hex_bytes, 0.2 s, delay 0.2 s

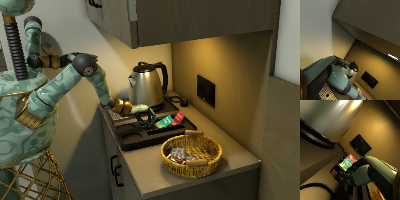R -41 548 1104, 34 93 13, 87 -37 33, 4, tips 12 31 105, 18 47 106, 4 49 105. L -252 293 1157, 94 21 -27, -27 0 -96, 81, tips 13 10 103, 18 -89 104, 3 -89 105. Camera 582, -2 38 93, 100 6 0

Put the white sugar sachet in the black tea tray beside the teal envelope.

80081A7A3800800800B1A800800800800800800800800800800800800800800800000800800800800800800800800800
